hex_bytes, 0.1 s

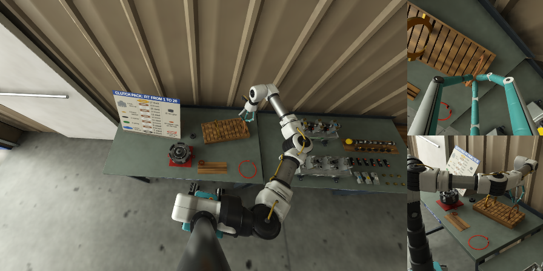R 309 952 581, 0 100 -1, 99 0 17, 8, tips 0 -12 199, 8 5 198, -8 5 198. Base. Camera 1115, 0 91 42, 100 0 0

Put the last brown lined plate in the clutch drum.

8067FF85F800800800ECF800800800800800800800800800800800800
